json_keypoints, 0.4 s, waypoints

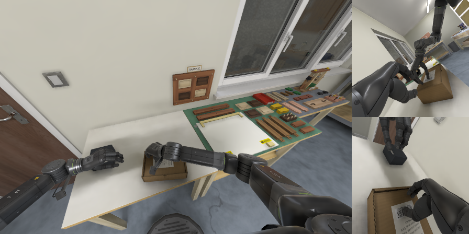R 419 63 94, 11 10 -99, 70 70 15, 34, tips 14 24 124, 24 72 126, 6 72 125, -10 40 66, -21 39 59. L 383 220 165, 18 -69 -71, -17 68 -71, 27, tips 15 -26 125, 24 -68 125, 7 -68 126, -10 -41 66, -22 -39 59. Base. Camera 71 -12 707, 73 -11 -67, -15 -99 0
{"right": {"points": [406.5, 50.5, 212.5, 400.3, 43.9, 89.9, 438.1, 81.2, 97.8], "thumb": [14.2, 23.6, 123.8], "index": [23.9, 72.2, 125.7], "middle": [6.3, 72.2, 125.5], "ring": [-9.5, 40.0, 65.8], "little": [-21.3, 39.1, 59.4]}, "left": {"points": [361.2, 302.6, 249.9, 378.7, 236.4, 148.6, 386.9, 204.1, 182.1], "thumb": [15.0, -25.5, 124.6], "index": [23.6, -67.6, 125.5], "middle": [6.7, -67.9, 125.6], "ring": [-9.8, -40.7, 66.2], "little": [-21.5, -39.4, 59.2]}, "base": [0.0, 0.0, 0.000]}

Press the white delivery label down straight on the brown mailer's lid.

{"right": {"points": [405.7, 29.5, 239.9, 378.6, 3.3, 112.6, 458.8, 81.7, 130.0], "thumb": [16.4, -11.6, 123.3], "index": [23.5, 98.5, 125.8], "middle": [6.3, 100.4, 125.6], "ring": [-9.6, 40.1, 65.9], "little": [-21.0, 39.1, 59.6]}, "left": {"points": [363.4, 303.8, 248.8, 376.2, 254.3, 129.7, 393.1, 187.7, 199.4], "thumb": [15.0, 2.2, 124.7], "index": [23.7, -95.5, 125.6], "middle": [6.8, -96.0, 125.8], "ring": [-9.8, -40.8, 66.3], "little": [-21.3, -39.4, 58.6]}, "base": [0.2, 0.2, 0.000]}
